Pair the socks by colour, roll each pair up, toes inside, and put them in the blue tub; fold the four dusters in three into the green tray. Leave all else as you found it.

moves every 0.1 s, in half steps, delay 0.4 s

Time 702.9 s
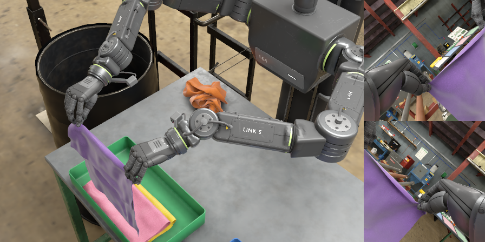C546 R432714451469583454454445431000t513533605i519544606m503543605r490538602l477540592e475684561 L469714410450583475575556537000t512469605i516459605m504459605r489461603l477460592e584697424

R548532540510500494500 L546532541505500488500
R549536541512500493500 L548536540505500488500
R547538538512500493500 L545538539506500487500
R544540537513500490500 L542540538506500487500
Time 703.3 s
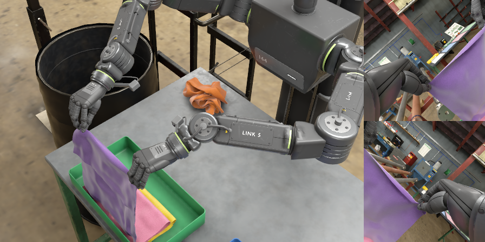C546 R435721454473587458452450428000t513533605i519544606m503543605r490538602l477540592e475684562 L472721412455587478577550539000t512469605i516459605m504459605r489461603l477460592e585698424

R543542535511500491500 L542542538508500486500
R541542536511500491500e499502519 L541542536506500487500
R541544536512500493500 L541542536506500487500e511504496
R540542535512498493500 L539542533506500487500
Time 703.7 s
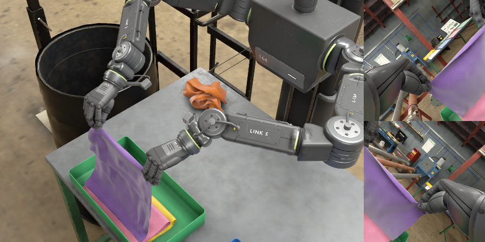C546 R443727460476590464450457425000t513533605i519544606m503543605r490538602l477540592e474685567 L479727419461590481581543540000t512469605i516459605m504459605r489461603l477460592e590699422

R539542533512498493500 L538542531505500488500
R536542530509500492500 L536542530506500490500
R534540527508500493500 L533540530504500491500
R531538526508500493500 L531538526504500491500
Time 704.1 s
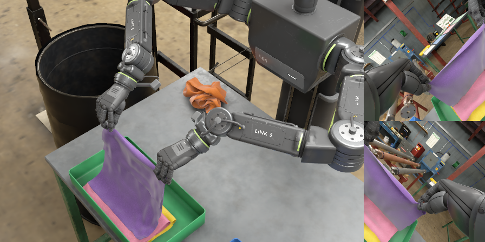C546 R450735467480593470448464423000t513533605i519544606m503543605r490538602l477540592e474685572 L486735425468593484583536542000t512469605i516459605m504459605r489461603l477460592e593701420

R530536524509500495500 L528536525504500491500
R526534522507500496500 L526534522505500493500
R524528518505500497500 L523530519503502494500
R516518512 L516518512
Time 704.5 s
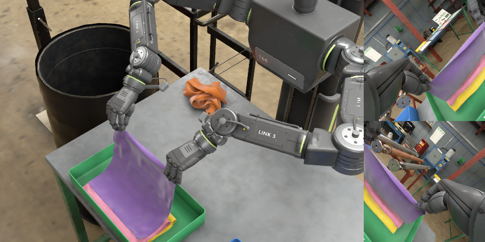C546 R456742472484596475447470421000t513533605i519544606m503543605r490538602l477540592e473687574 L492742430473596487585530543000t512469605i516459605m503459605r489461603l477460592e595703419

R508508507503500498500 L508508507501500497500
hold
hold
hold
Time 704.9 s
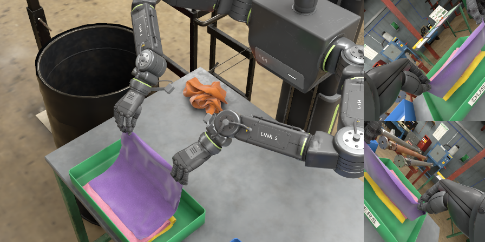C546 R460748475486597479446475420000t513533605i519544606m503543605r490538602l477540592e473690576 L496748434478597489587525543000t512469605i516459605m503459605r489461603l477460592e597705419

hold
R493502495498500501500 L494502494
R484508488497500502500e499502482 L483506487499500503500
R476512482 L475512480498500504500
R471514477495500503500 L470514476498502505500
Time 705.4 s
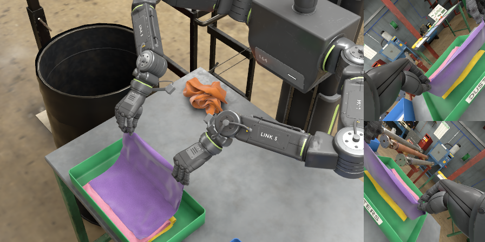C546 R460749476487597480446476419000t513533605i519544606m503543605r490538602l477540592e473690576 L497749434478597489587524544000t512469605i516459605m503459605r489461603l477460592e597706419

R468518477 L469518474498502505500e481508506
R467520475496500505500 L468518472497500506500
R468526472496500505500 L467522470497498506500
R466528469494502506500 L466528469497498506500
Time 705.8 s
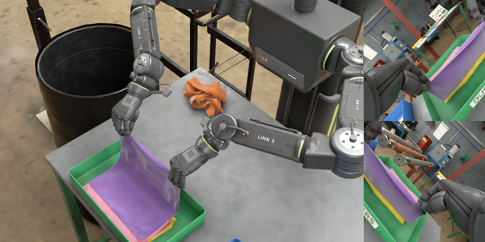C546 R457750473486597479446475420000t513533605i519544606m503543605r490538602l477540592e473690574 L494750432477597489586525543000t512469605i516459605m503459605r489461603l477460592e595707420

R464532470493502504500 L468534468497498506500
R464534470493502504500 L466536469495498507500
R465536471491504505500 L467536470495496507500
R467538470491504508500 L467538470494496510500
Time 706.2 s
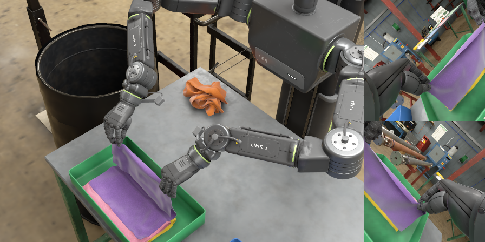C546 R450755468484596476447471420000t513533605i519544606m503543605r490538602l477540592e472694569 L487754426474596487586529543000t512469605i516459605m503459605r489461603l477460592e591709421

R468540472491504508500 L470540471494496510500
R471542473491504508500e505550465 L471542473494496510500
R473540476491506508500e506552467 L475542475494496510500
R476540479491506508500e508550470 L476540479494494510500
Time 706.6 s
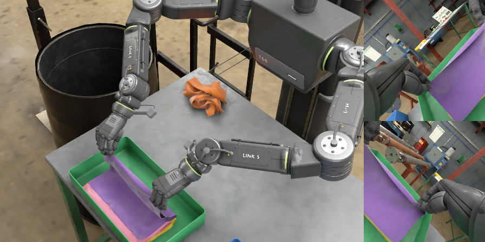C546 R445760463482595473446467422000t513533605i519544606m503543605r490538602l477540592e472699565 L481760421471595485584533543000t512469605i516459605m503459605r489461603l477460592e588713423

R477538481491506508500 L477538481494494510500
R481538483492506507500 L481536483494494510500
R483534487492506507500 L485534486496494509500
R489528488 L488528486495494507500
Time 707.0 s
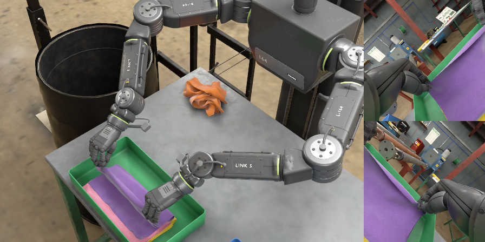C546 R439768458477592469446461426000t513533605i519544606m503543605r490538602l477540592e472707559 L476767416466592481581538544000t512469605i516459605m503459605r489461603l477460592e584719426

R492518493495504503500 L492518493
R498508497
hold
L503498501
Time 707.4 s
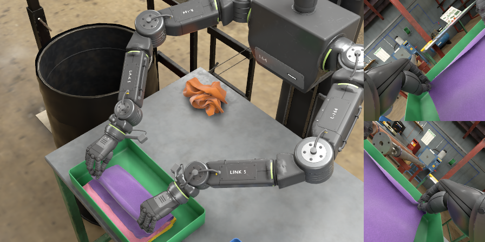C546 R435774455473590466445456429000t513533605i519544606m503543605r490538602l477540592e474715555 L472774413462590478577544546000t512469605i516459605m503459605r489461603l477460592e581725429

hold
hold
hold
R501498502
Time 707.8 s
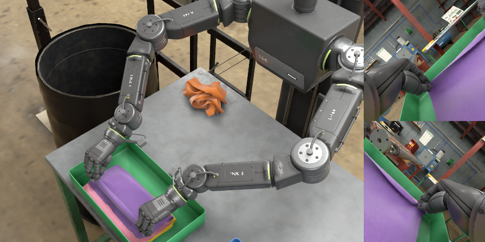C546 R434776454472589464444455431000t513533605i519544606m503543605r490538602l477540592e475719554 L471776412461589476576545546000t512469605i516459605m503459605r489461603l477460592e579728431

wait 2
R501498502499500503500t501516494i498491497m501497498r499502500l500501500 L503500501499500503500t502485495i501507497m500502499r500499500l499498500
R501500502498500504500t500506497i498499499m501503499r499508501l499507501 L503502501500500504500t501494497i501499499m500495500r500494500l499494501
R501502502t500494499i499509500m500510500r500512500l499514501 L503504501t500504499i501489501m500490500r500486500l499486501
Rt500490499i499511500m500510500r500512500l500516500 L503504501499500503500t500507500i500487501m500487501r500485500l500486500
R502500499499500503500t500489500i499511499m500510500r501508499l501510500 Lt500509501i500486500m500490501
R502500499498500504500t499494500i500506499m500505500r500507500l501505499 L501500502498500504500t500505501i500493499r500494500l501495499
R501498497496500505500 L499496498496500505500t500502500l501497500
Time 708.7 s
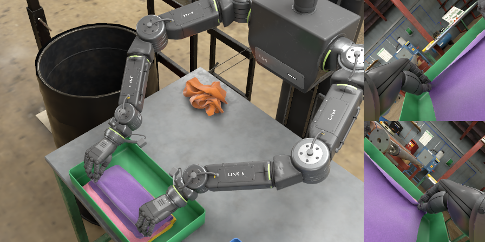C546 R434776454471589464445454431000t513533605i519544606m503544605r489541602l476542592e475719554 L471776412460589476576546546000t513470605i518459605m503458604r489460602l476458592e580728431

R499496498495500503500 L498494497497500506500
R495490496495500503500l500501500 L495490496496500505500
R494486494495500503500 L495488496498500504500e492494502
R494482494 L494482494498500504500e489488501
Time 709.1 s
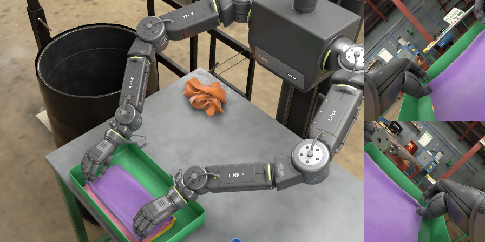C546 R434776454470588463445452431020t513523604i517556606m503556605r490553602l477557592e475721555 L471777412459588476575548546019t513477605i518445606m503445605r489445602l477444592e580729431

R494478494 L494478494
R493472495500500500500 L494472494500500500500
R495468496503500498500 L495468496502500496500
R496462498505500497500 L498462497503500494500
